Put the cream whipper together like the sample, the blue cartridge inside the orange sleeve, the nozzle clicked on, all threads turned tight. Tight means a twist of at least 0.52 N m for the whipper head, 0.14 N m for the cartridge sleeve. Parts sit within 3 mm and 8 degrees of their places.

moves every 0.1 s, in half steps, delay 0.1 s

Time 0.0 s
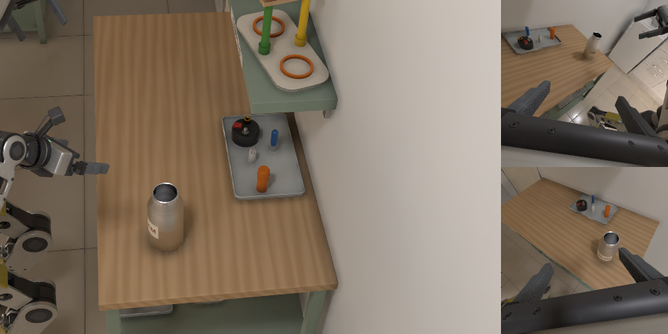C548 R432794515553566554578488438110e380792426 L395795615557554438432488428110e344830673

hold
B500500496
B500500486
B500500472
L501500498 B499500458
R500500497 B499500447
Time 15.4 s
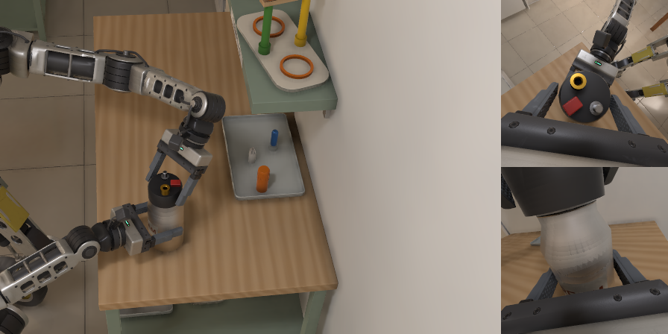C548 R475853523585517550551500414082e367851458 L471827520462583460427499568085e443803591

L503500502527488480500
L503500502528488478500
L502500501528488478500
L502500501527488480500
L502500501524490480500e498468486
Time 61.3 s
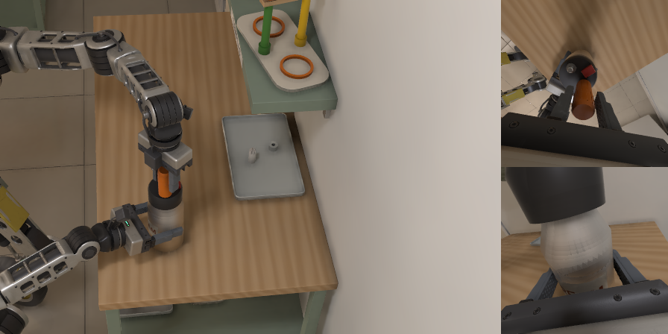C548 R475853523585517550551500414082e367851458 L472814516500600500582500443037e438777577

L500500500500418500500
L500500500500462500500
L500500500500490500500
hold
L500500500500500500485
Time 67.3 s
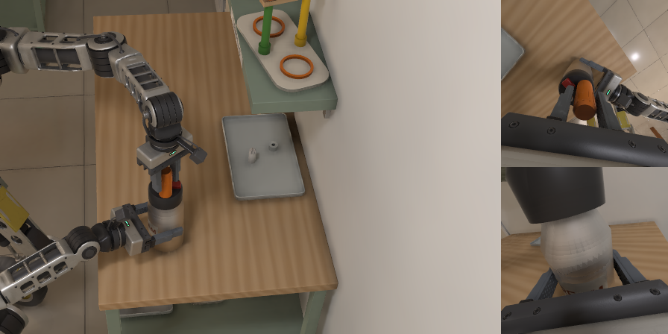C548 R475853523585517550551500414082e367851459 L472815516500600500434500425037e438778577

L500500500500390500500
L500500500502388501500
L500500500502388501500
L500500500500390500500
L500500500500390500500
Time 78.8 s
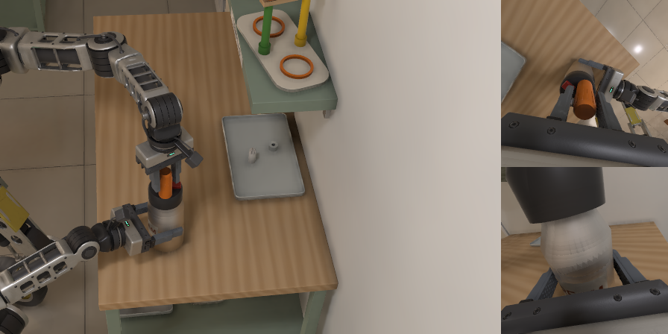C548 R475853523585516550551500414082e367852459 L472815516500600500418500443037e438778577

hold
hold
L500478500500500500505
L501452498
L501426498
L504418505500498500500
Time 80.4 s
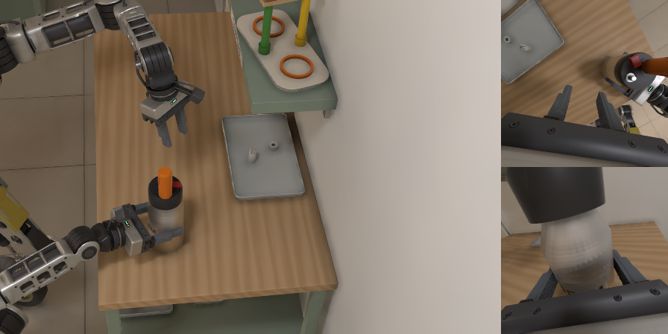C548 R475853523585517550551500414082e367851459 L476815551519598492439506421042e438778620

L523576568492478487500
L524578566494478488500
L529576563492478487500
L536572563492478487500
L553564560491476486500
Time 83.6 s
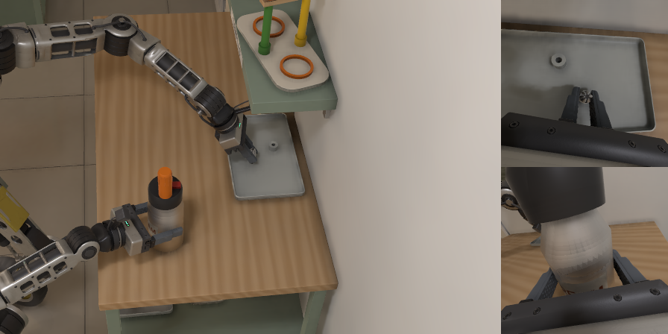C548 R475853523585517550551500414082e367851459 L525866585554584496492500400017e437805628

L497498500
L482486502
L463468503
L443450504e477470550
L431438497e473468552
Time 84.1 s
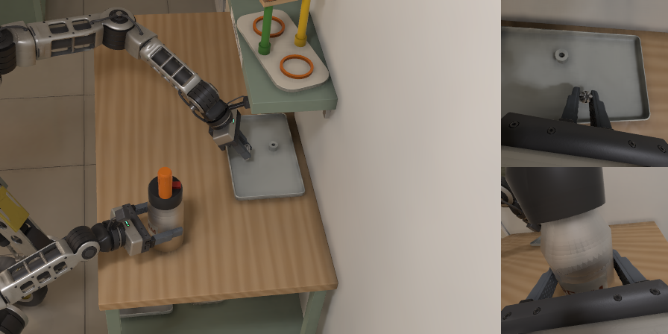C548 R475853523585517550551500414082e367851459 L517860585555584496492500400017e434802635

L430434477499510502500e479468539
L437432455499522502500
L442432436502526501500
L446430427502528501500
L449432424499530502500
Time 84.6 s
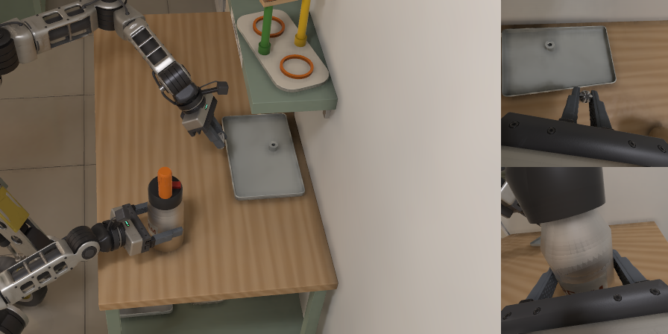C548 R475853523585517550551499414082e367852458 L502843575553584488477501403017e430796641

L449434427499530502500
L446434427500530500500
L446434427500530500500
L448434428500528500500
L449434427500528500500e514466466
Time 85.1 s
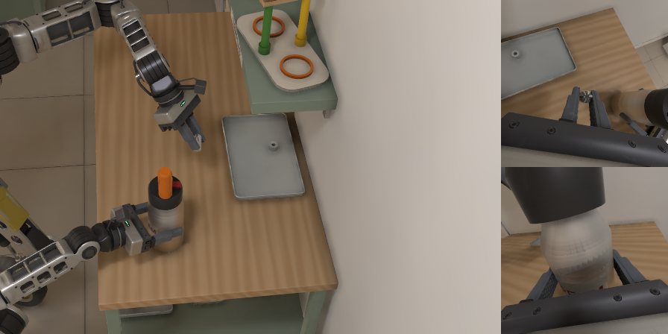C548 R475853523585517550551499414082e367852459 L488825555548584474451500413017e433790636

L449436424500530500500
L448442421499530502500
L455464419499530502500
L464484420500528500500
L476502434500520500500
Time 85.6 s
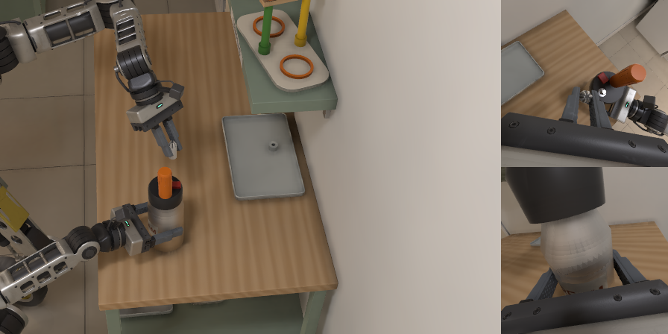C548 R475853523585517550551499414082e367851459 L475812534539584462429500429017e437782625

L487508453500514500500
L495508477
hold
hold
hold
hold
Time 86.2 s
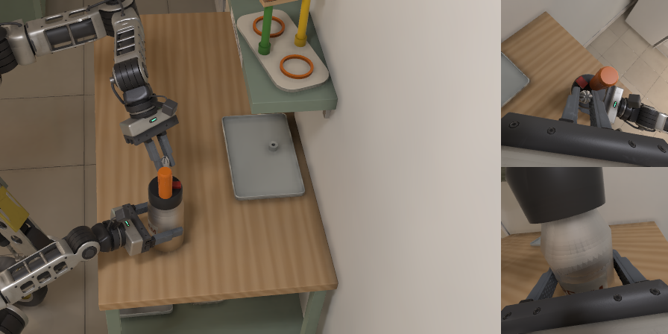C548 R475853523585517550551500414082e367851459 L472813525535584459424500436017e440782617

hold
L500504500
L500508500
L500512500
L501512498
L500510500
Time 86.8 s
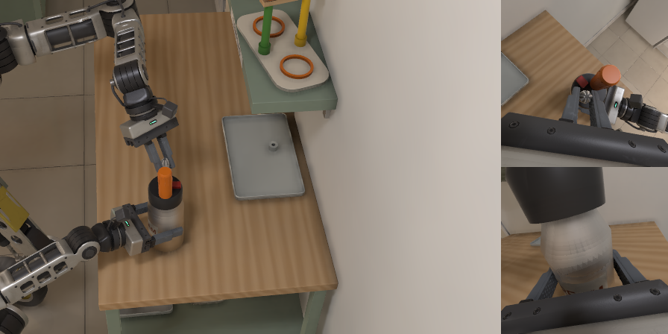C548 R475853523585517550551500414082e367851459 L472815525535584459424500435017e440783617

L500512500
L500516500
L502518501500500500500
L502522501
L503524500
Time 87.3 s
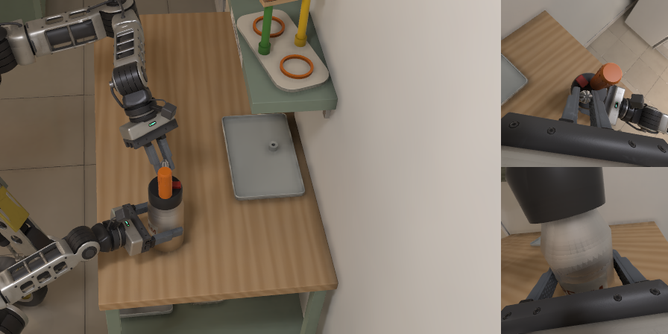C548 R475853523585517550551499414082e367851459 L472816525536583458424500436017e440784618

L503524500
L503528500
L503532500
L503536500
hold
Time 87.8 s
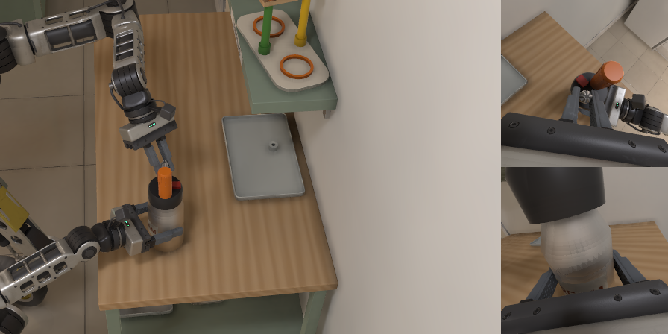C548 R475853523585517550551499414082e367851459 L472817525537582457424500436017e440785618

hold
hold
L503536500
L503540500
L503542500e501506498
L503544500
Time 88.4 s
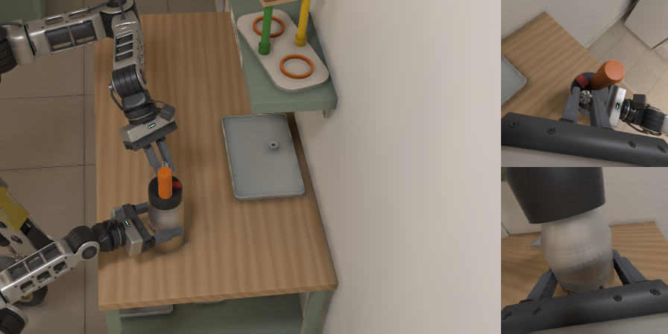C548 R475853523585517550551499414082e367851459 L472818525537582457424500436017e440786619

L503542500
hold
hold
L503526500
L503512500
L503502500
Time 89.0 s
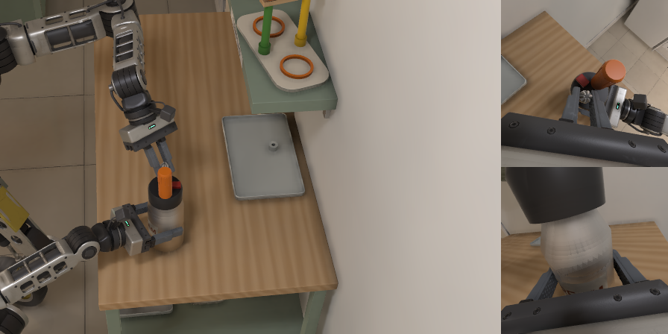C548 R475853523585517550551500414082e367852459 L472818525536583458423500436017e440785618

L503496500
L500494500
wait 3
L500500500
hold
hold
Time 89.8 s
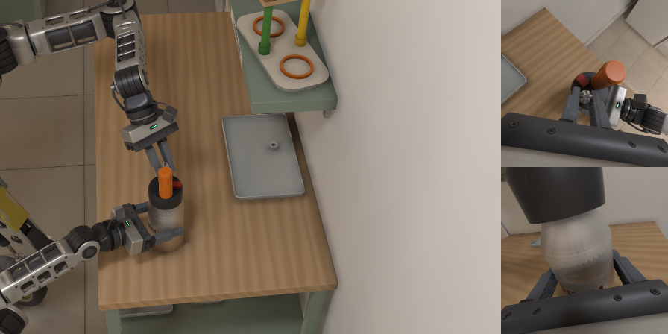C548 R475853523585517550551500414082e367851459 L472818525535584458424500435017e440784618

hold
L500500500
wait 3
R500502500500500500529 L500500500500500500510
L500500500500500500509
R500500500
hold
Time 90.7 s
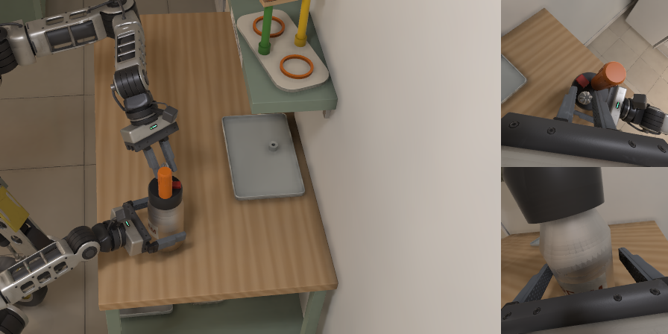C548 R475853523585517550551500414110e367851459 L472818525535584458424500436026e440784618

hold
R487498493 L498488503
R467494481 L495466506
R443486466 L488446513
R428478456 L480436525
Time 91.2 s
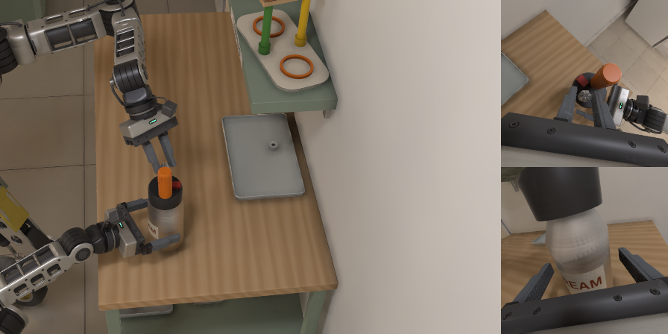C548 R471852520585517550551500414110e364852457 L472813526535584458424500436026e440783618

R424468455 L470444535
R430456460 L463460545
R445456468e458476455 L465476542
R460466476 L474486533
R478478486 L484492518
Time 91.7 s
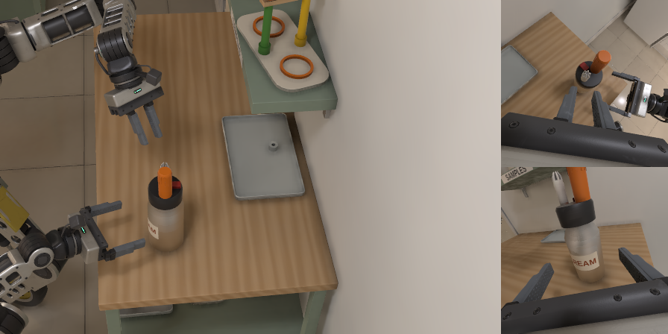C548 R452841509585517550551500414110e347848442 L463801536535584458424500436026e435779627

L494498508
R500498500
L500502500
hold
hold
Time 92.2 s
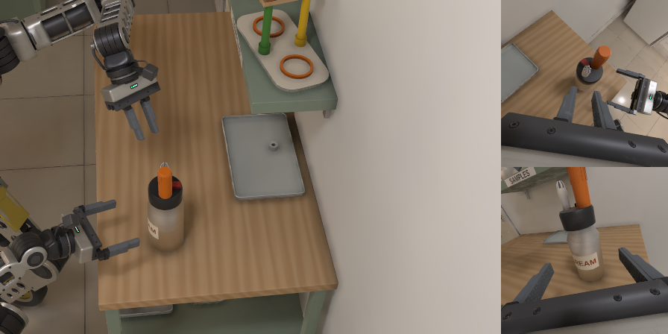C548 R451840509585517550551500414110e346848441 L462801538535584458424500436026e435779628

hold
hold
hold
hold
hold
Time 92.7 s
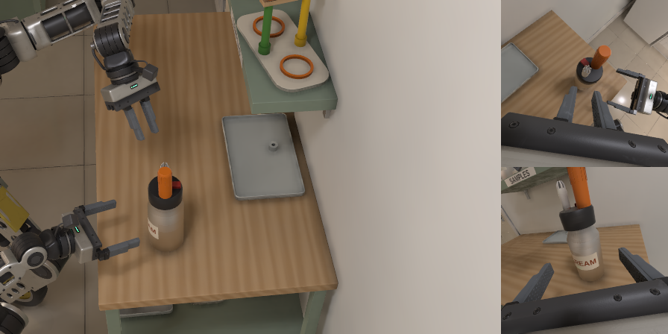C548 R451840509585517550551500414110e347848441 L462801538535584458424500436026e435779628

done
